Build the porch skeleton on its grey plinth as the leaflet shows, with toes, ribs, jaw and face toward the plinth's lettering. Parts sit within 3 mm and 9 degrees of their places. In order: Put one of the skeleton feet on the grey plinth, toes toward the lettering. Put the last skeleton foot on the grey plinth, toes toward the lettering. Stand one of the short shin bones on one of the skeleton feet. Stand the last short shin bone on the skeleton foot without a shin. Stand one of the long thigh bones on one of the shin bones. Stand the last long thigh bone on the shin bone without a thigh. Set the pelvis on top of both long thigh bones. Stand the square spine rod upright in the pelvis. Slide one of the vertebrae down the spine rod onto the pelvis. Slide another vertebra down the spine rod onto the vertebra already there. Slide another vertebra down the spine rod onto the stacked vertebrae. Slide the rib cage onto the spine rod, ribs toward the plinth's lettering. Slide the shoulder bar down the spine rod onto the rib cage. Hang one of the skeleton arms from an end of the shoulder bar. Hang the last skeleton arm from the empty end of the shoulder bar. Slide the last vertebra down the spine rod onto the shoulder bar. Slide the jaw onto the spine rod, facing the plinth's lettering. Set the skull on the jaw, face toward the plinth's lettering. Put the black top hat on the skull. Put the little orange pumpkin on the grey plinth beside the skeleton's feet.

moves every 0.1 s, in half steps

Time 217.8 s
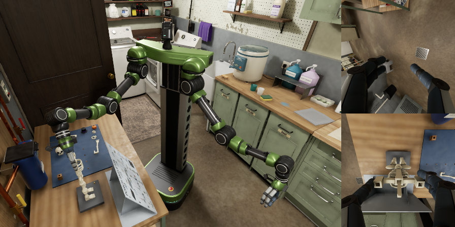C534 R380688420500600501444500583093t500443645i512548647m488559646e403660509 L633743400454578457573561532064t500541649i512460650m488460650e586693481

Lt500537499i500463498m500465499
Lt500525497i500473496m500473497
Lt500515496i500485496m500484496
hold
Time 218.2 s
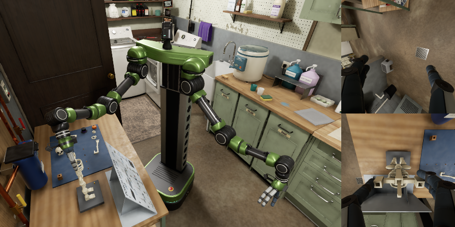C534 R380688420500600501444500583093t500443645i512548647m488559646e403660509 L633743400454578457573561532126t500573646i512428647m488428647e586693481

hold
Rt500507501m500489502
Rt500502500m500496501 Lm500499500
Rt500499500i500501500m500501500
Rt500498500i500503500m500502500
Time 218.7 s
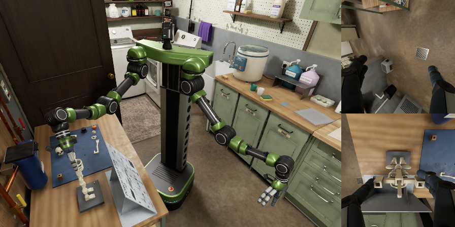C534 R380688420501600501444500583095t500442645i512548647m488560646e403660509 L633743400454578457573560532126t500575645i512426647m488426646e586693481

Rt500497500i500504500m500503500
Rt500496500i500505500m500504500
Rt500492500i500514499m500507500
Rt500494500m500503500
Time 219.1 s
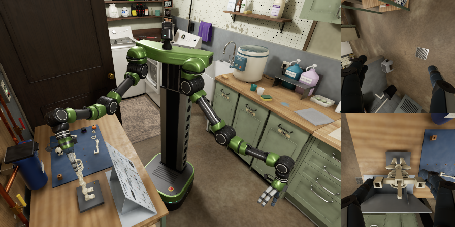C534 R380688420501600501444500583108t500436645i512557647m488566646e403660509 L633743400454578457573560532126t500575645i512426647m488426646e586693481

Rm500500501
Ri500505500
R498496504i500502500 L500496502t500495500i500504500m500504500
R496486504m500499500 L502484498496500496500t500487500i500512500m500512500
